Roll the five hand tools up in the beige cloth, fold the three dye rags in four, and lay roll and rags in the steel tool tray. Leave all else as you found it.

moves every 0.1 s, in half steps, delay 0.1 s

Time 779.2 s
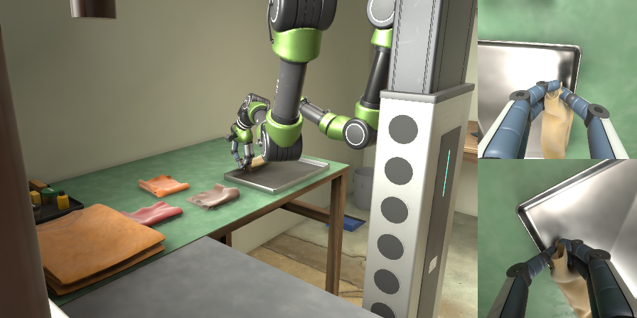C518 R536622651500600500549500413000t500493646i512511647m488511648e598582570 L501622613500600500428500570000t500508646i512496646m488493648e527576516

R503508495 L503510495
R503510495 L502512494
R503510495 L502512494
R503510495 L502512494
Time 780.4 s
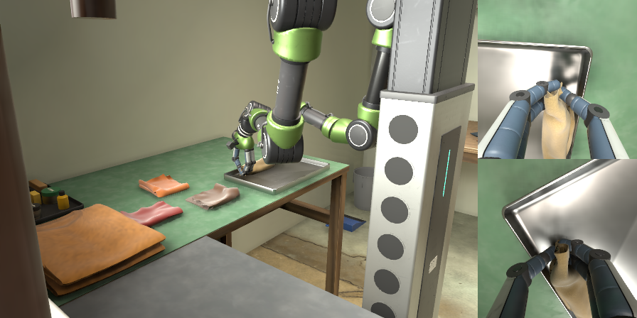C518 R537629650500600500549500413000t500493646i512511647m488510648e600583568 L502629612500600500428500570000t500508646i512496646m488493648e527576514

R501502498
hold
hold
hold
Rm500484493 Lm500517492
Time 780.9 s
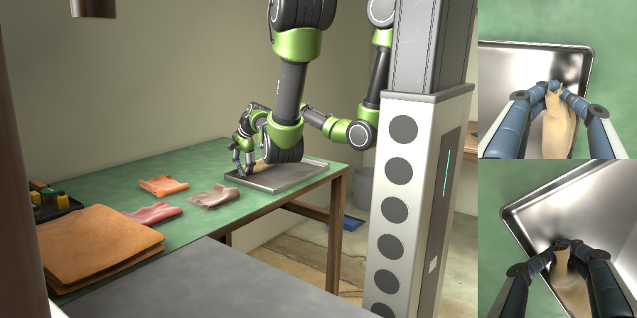C518 R537629650500600500549500413000t500493646i512511647m488510648e600583568 L502629612500600500428500570000t500508646i512496646m488493648e527577514

Rt500509494i500493496m500492495 L499498497t500491494i500504497m500507495
R501496498t500490499i500508499m500507498 Lt500509499i500487500m500490499
Rt500477500i500518500m500518499 Lt500521500i500478500m500484499
Rt500476501i500519500m500520500 Lt500524501i500478501m500480500
Lt500516501i500483501m500483500
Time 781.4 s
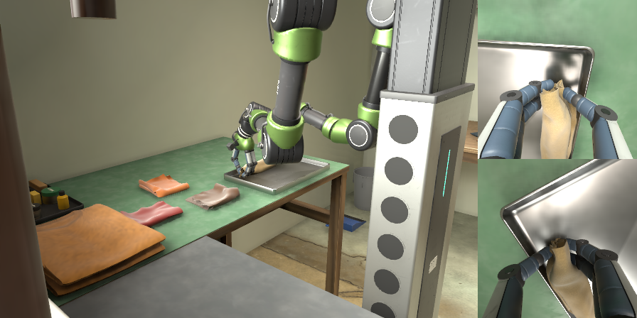C518 R537629650500600500549500413024t500479645i512521647m488520646e600583568 L502629612500600500428500570021t500521645i512482646m488483647e527577514

Rt500493500i500506500m500506500 Li500491500
Rt500498500 Lt500504500i500496500
hold
Lt500504500
hold
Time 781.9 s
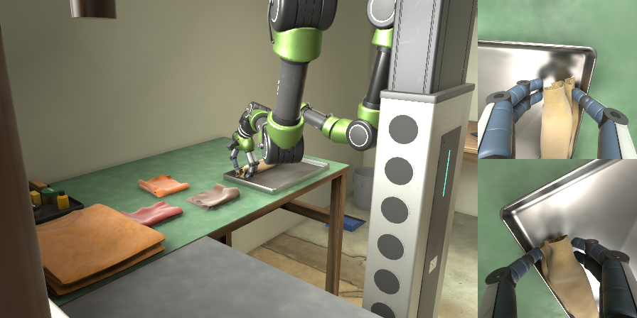C518 R537629650500600500549500413044t500469646i512530647m488530646e600583568 L502629612500600500428500570043t500530645i512470647m488470647e527577514

L499498497
hold
R501498498 L498496496t500503500
R501496498
hold
R501496498 L499498497t500503501
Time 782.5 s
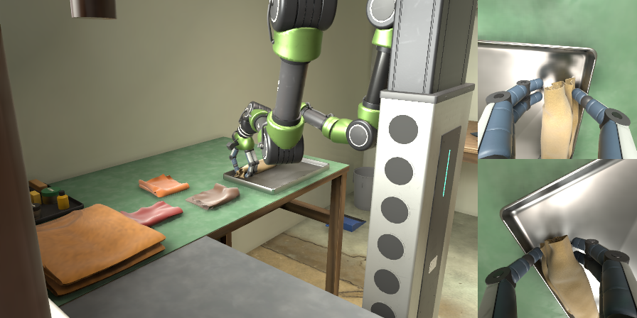C518 R538629650500600500549500413044t500469646i512530647m488530646e600583568 L502629611500600500428500570044t500531645i512470647m488470647e527577513

L499498497
R500496500 L499496497
R500496500
L498496496
R501496498
hold
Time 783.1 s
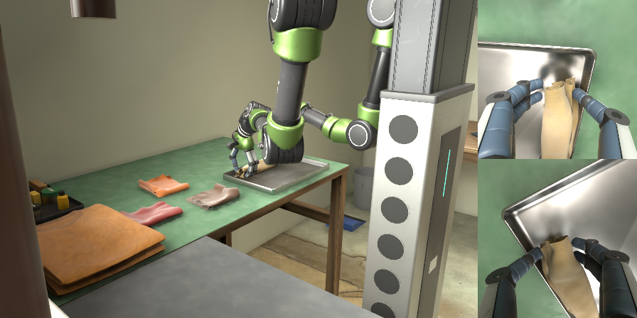C518 R538628650500600500549500413044t500469646i512530647m488530646e600583568 L502628611500600500428500570045t500532646i512470647m488470647e527577513

R501496498 Lt500501500
hold
R501498498
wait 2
R504498501 L499496494t500501500
R507496505500502500500 L494496491t500500499
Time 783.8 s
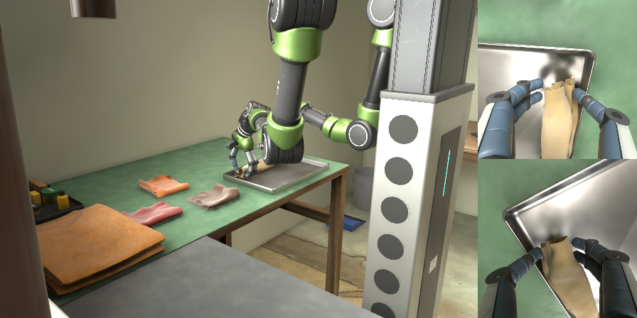C518 R538628651500600500549500413044t500469646i512530647m488530646e600583568 L502628611500600500428500570045t500532646i512470647m488470647e527577513

R515492510500506500500 L490492483t500499500
R520488514500508500500 L486490478
R523482516500508500500 L484482477
R521476515500508500500 L483476479
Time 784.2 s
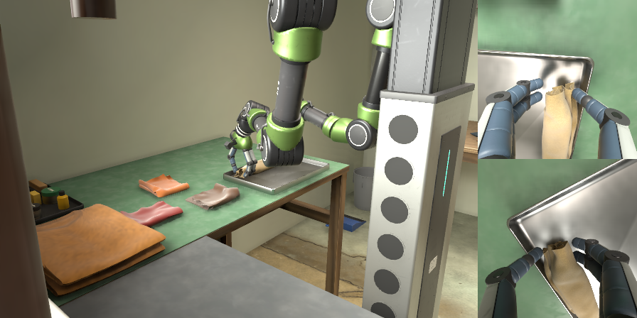C518 R540627652500600500546500411044t500469646i512530647m488530646e600583569 L500627609500600500428500570044t500531646i512470647m488470647e527577511

R518468510500506500500 L487468484
R514464505501506498500 L490462486
R511460502501506498500 L494460488
R509458501 L495458489
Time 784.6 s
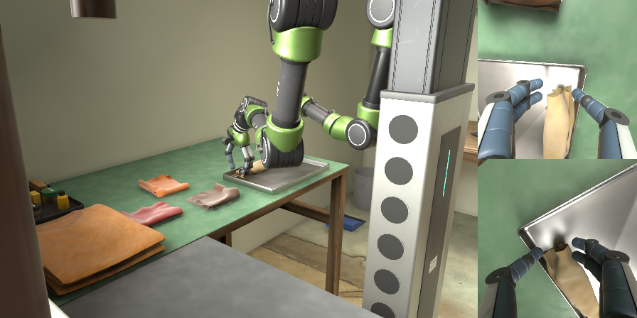C518 R543622654500600500543500410044t500469646i512530647m488530646e600583569 L498622606500600500428500570044t500531646i512470647m488470647e527578510

R509458501500504500500 L495460489
R509462501500504500500 L497462491
R507470500500504500500 L496470492
R504478501 L497478493
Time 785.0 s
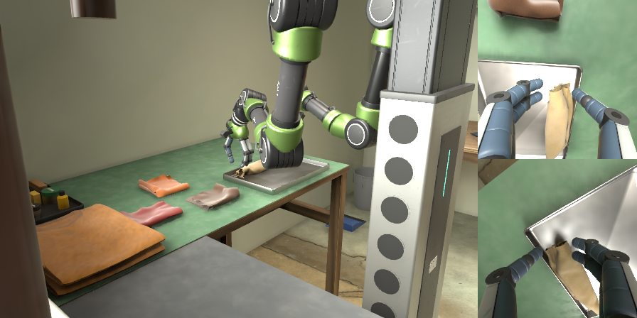C518 R544616655500600500540500409044t500469646i512530647m488530646e600583570 L497616605500600500428500570044t500531646i512470647m488470647e526578509

hold
R501492498 L499492497
hold
hold
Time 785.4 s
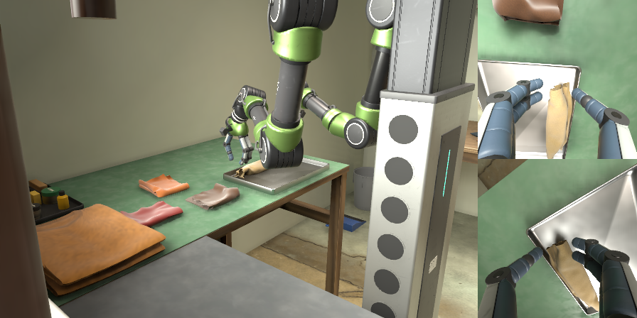C518 R545614655500600500540500408044t500469646i512530647m488530646e600582571 L497614605500600500428500570044t500531646i512470647m488470647e526578510

hold
R504496498500504500500 L491498492
R511494498502506501500 L481496485500498500500
R524490500503514502500 L461492468502496501500
R537488499504518501500 L445486457503492502500
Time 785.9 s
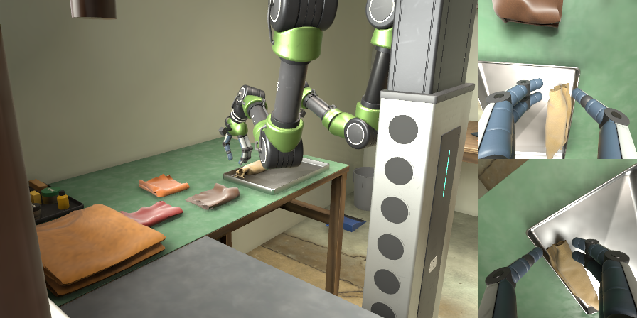C518 R545614655500600500538500408044t500469646i512530647m488530646e600582571 L496614604500600500428500569044t500531646i512470647m488470647e526578509

R544486499504524501500 L430484447502490504500
R550486498504524501500 L422484444504490505500
R550488501504522501500 L414490445502490504500
R550490501504518501500 L411496449502492504500
